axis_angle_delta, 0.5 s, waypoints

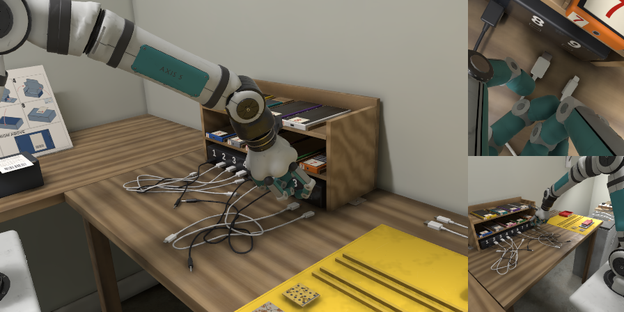R 672 -64 46, 42 9 -90, -20 -96 -19, 34, tips 0 -30 133, -20 7 93, 17 24 133, 15 0 118, 11 -9 118. Base. Camera 159 -779 459, 45 82 -34, 86 -50 -7

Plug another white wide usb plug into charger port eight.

position: 0.3 1.3 -0.9; rotation: 0.31 -0.95 -0.01 1.5; gripper: 3.6; thumb: 0.0 0.0 0.0; index: 0.0 0.0 0.0; middle: 0.0 0.1 0.0; ring: -0.3 -1.3 -1.3; little: 0.6 1.2 -1.3
base: 0.0 0.0 0.0
